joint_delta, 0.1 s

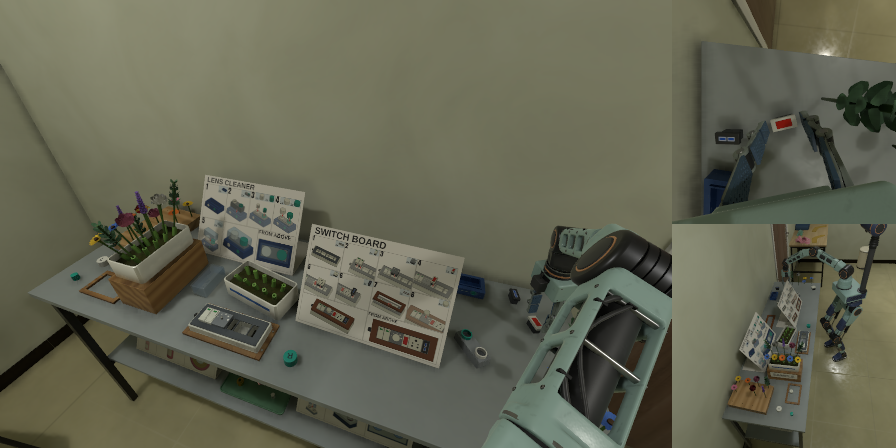R joints 58 67 20 57 -30 54 -119, 464 -530 837, -1 -15 -99, -100 8 -1, 56. Torso joints 382. Base. Camera 8 123 1536, 81 -11 -57, -14 -99 0

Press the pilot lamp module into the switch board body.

R499508498497498493501500
